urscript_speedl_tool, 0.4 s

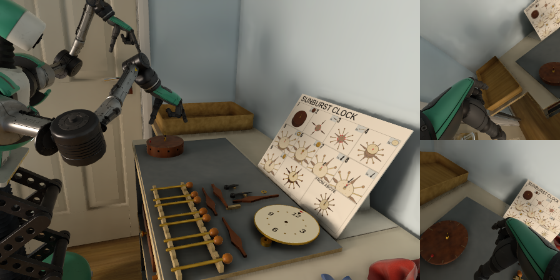R -132 287 967, -6 99 16, 95 1 30, 72, tips 15 -12 123, 15 105 124, 6 44 76, -10 39 70, -22 39 63. L -362 82 1324, 0 100 0, -95 0 -30, 72, tips 15 12 123, 16 -105 124, 6 -44 74, -10 -40 67, -21 -39 60. Base. Camera 457, 1 34 94, 100 -3 0

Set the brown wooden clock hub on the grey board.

speedl(in_tool([0.036, -0.024, 0.034, -0.12, 0.20, 0.45]), a=5) # right
rq_move(64) # right
set_thumb([0.000, 0.000, 0.000]) # right
set_index([0.000, 0.000, 0.000]) # right
set_middle([0.000, 0.000, 0.000]) # right
set_ring([-0.001, 0.003, -0.009]) # right
set_little([0.002, -0.001, -0.004]) # right
speedl(in_tool([0.086, -0.058, 0.077, -0.04, 0.18, 0.26]), a=5) # left
rq_move(65) # left
set_thumb([0.000, 0.000, 0.000]) # left
set_index([0.000, 0.000, 0.000]) # left
set_middle([0.000, 0.000, 0.000]) # left
set_ring([0.000, 0.000, 0.000]) # left
set_little([0.000, 0.000, 0.000]) # left
set_base([0.000, 0.000, 0.000])
